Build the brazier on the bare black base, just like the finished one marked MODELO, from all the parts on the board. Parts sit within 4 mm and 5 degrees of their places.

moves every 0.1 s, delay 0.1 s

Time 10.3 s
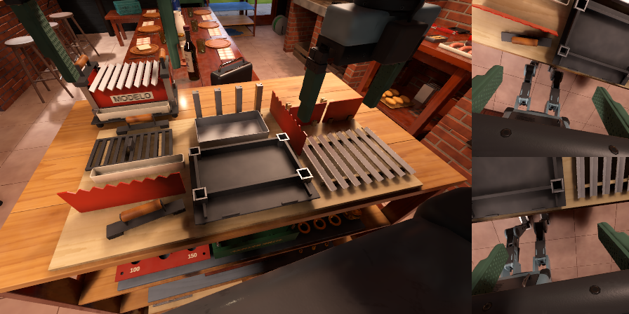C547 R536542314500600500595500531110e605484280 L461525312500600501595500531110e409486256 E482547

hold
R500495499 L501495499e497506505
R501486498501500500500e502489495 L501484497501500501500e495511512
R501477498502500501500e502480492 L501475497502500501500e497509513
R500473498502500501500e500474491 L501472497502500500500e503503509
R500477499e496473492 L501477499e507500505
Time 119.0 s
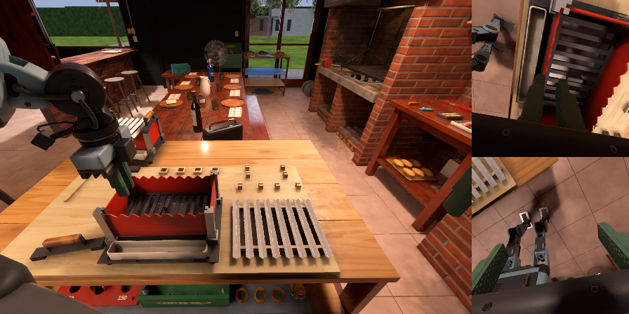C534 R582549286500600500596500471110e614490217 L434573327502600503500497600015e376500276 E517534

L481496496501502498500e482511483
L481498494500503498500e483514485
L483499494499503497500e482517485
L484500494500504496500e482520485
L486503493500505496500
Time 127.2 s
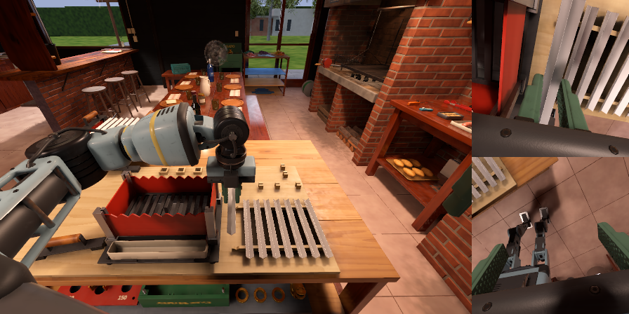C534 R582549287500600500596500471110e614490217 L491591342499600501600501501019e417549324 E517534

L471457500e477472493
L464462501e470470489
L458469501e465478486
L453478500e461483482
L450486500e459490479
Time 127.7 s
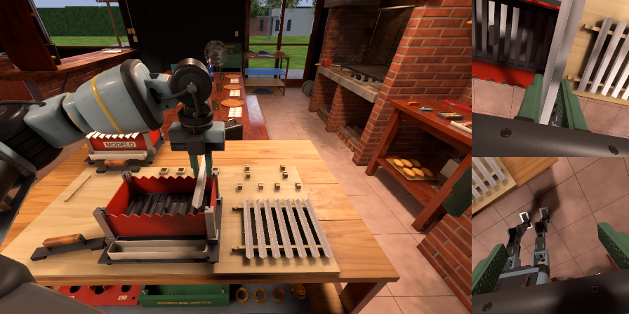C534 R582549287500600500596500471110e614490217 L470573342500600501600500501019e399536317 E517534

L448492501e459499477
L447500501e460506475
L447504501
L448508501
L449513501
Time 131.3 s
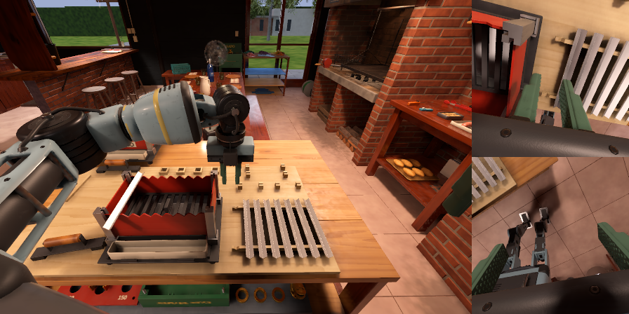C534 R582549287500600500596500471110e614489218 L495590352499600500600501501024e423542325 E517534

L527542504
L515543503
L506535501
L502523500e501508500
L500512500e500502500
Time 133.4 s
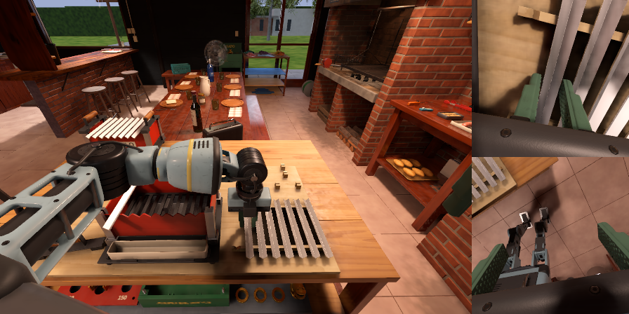C534 R582549287500600500596500471110e614490217 L504623342499600501600501501024e430558325 E517534

hold
hold
L500498500
L500490500
L500478500
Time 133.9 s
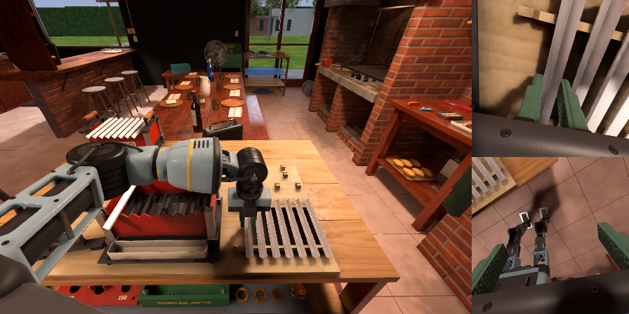C534 R582549287500600500596500471110e614490217 L504622342499600501600501501019e430558325 E517534

L497464500
L494453500
L488450500
L482452500
L473456501
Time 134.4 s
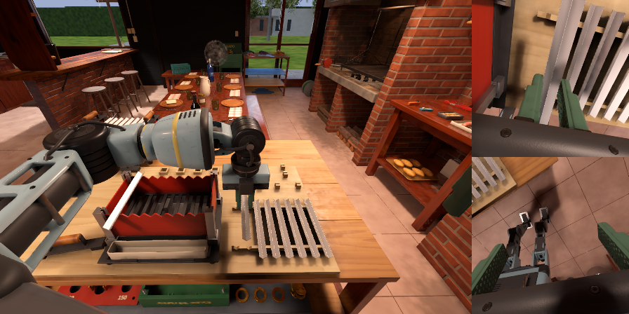C534 R582549287500600500596500471110e614490217 L500600342500600501600500501019e426548325 E517534

L466460501
L458467500
L453475500
L450484501e458493484
L448490501e457496481
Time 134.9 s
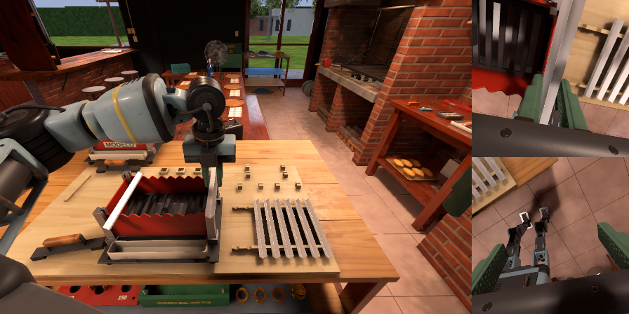C534 R582549287500600500596500471110e614490218 L476581342500600501600500501019e403539319 E517534

L447495501e457500479
L447500501
L447500501
L447500501
L447503500500500501500
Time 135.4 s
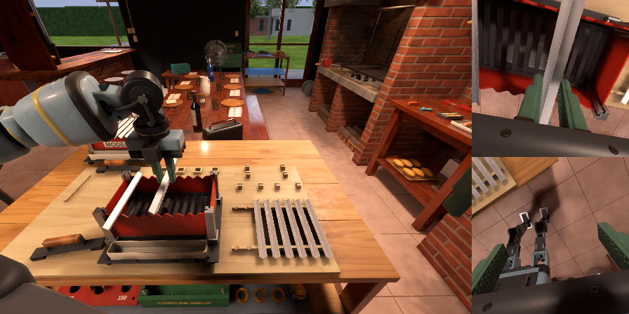C534 R582549286500600500596500471110e614490217 L446580342500600501600500501019e381541305 E517534

L450506500
L464516501
L480525501
L492525500
L499519500
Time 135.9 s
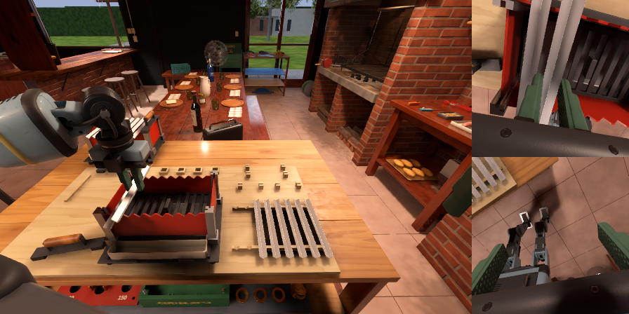C534 R582549287500600500596500471110e614490217 L429589342499600500600501501019e370546295 E517534

L500510500
hold
L500500500
hold
L500500500500500500510
L500500500500500500505
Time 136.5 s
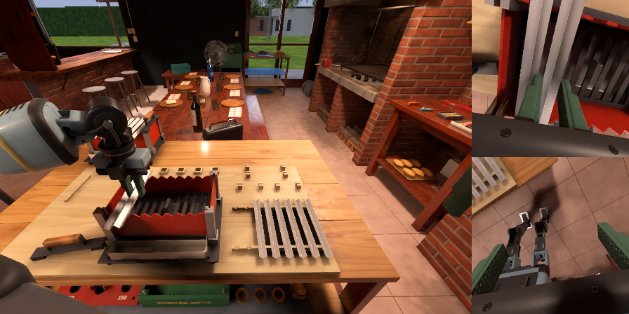C534 R582549287500600500596500471110e614490217 L429592342499600501600501501019e370546295 E517534

L500499500
L504491501
L511484502e506492507
L528488503
L544496505
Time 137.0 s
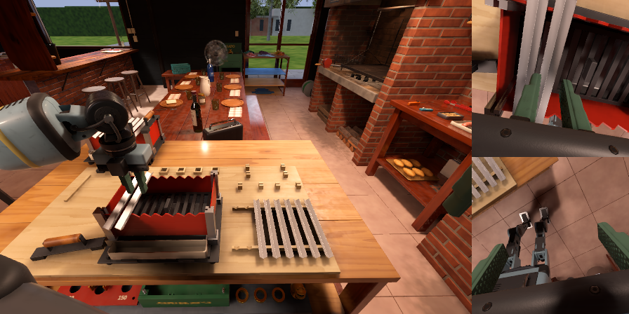C534 R582549287500600500596500471110e614489218 L433588343499600501600501501024e374544299 E517534

L553502507
L555502507
L555502506e541496529
L555502506e543495526
L555502506
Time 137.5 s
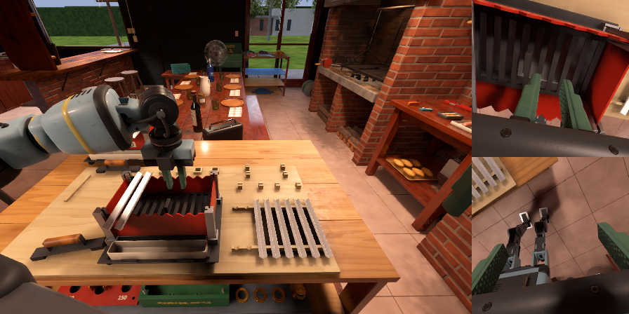C534 R582549287500600500596500471110e614489217 L462588347499600500600501501024e396542316 E517534

L555502507
L555503507
L554503507
L554504506
L553508506500500499500
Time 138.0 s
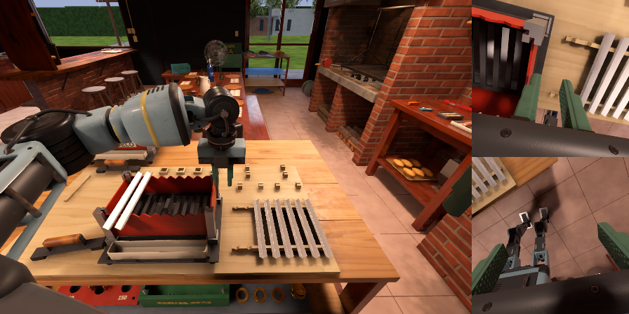C534 R582549287500600500596500471110e614489217 L493590350499600500600501501024e424542325 E517534

L550519506
L543530505
L530538504
L517540503
L507535502
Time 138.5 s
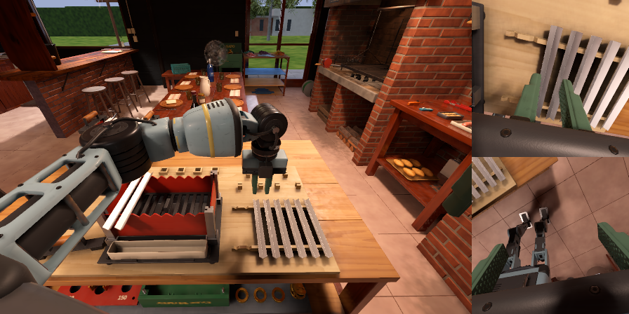C534 R582549287500600500596500471110e614490218 L515604353499600500600501501024e444550325 E517534

L502524501
L500512501
hold
hold
L500500500
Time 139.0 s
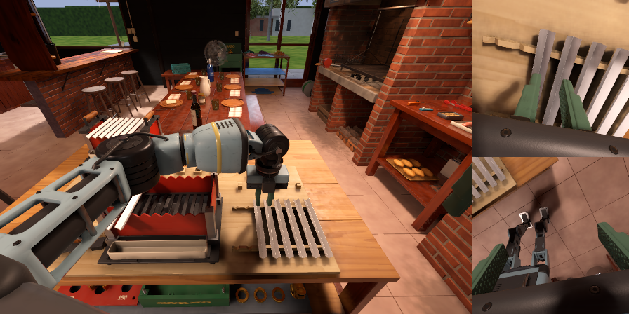C534 R582549287500600500596500471110e614490218 L516613353499600500600501501024e445554325 E517534

L500501498
L497505491
L494510484
L492514479
L492516476e487505500
L494516482
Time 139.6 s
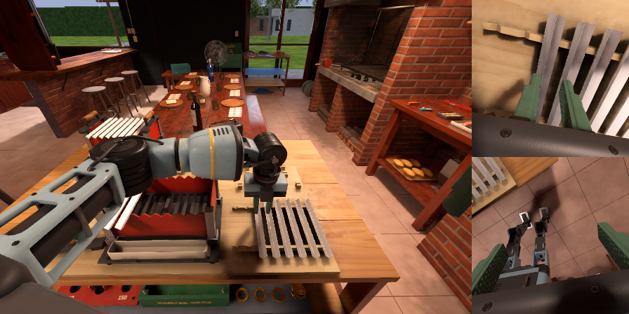C534 R582549287500600500596500471110e614490218 L514618346499600501600501501024e439556325 E517534

L497515491
L499510496
L500504499
hold
L500500500500500500476
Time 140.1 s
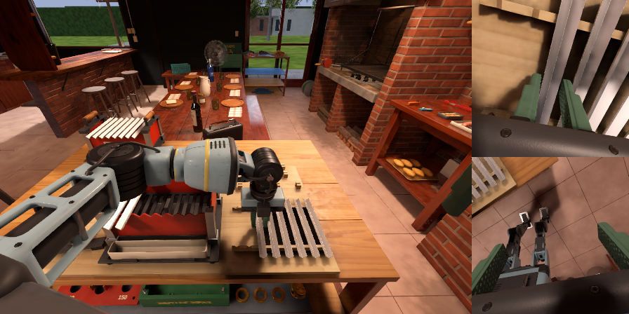C534 R582549287500600500596500471110e614490218 L513623342499600501600501501024e438558325 E517534

L500500500
hold
hold
L500498500
L500490500
L500479500
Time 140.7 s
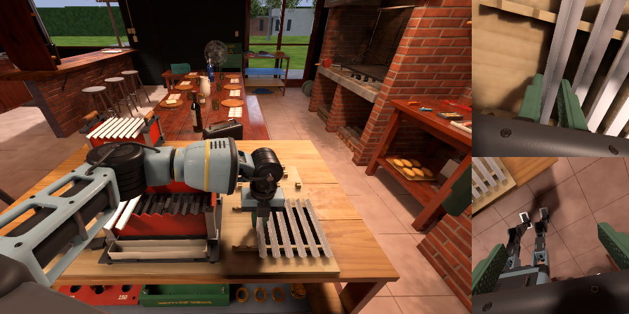C534 R582549287500600500596500471110e614490218 L513623342499600501600501501019e438558325 E517534

L497465500
L493455500
L487452500
L481453500
L472458500
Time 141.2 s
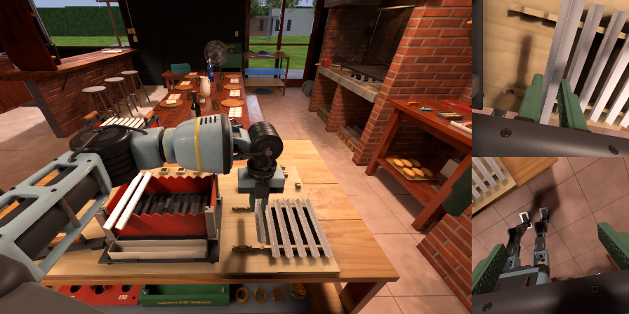C534 R582549287500600500596500471110e614490218 L509601342500600501600500501019e432546326 E517534

L464464501
L457472501
L453479501
L450487500
L448494500
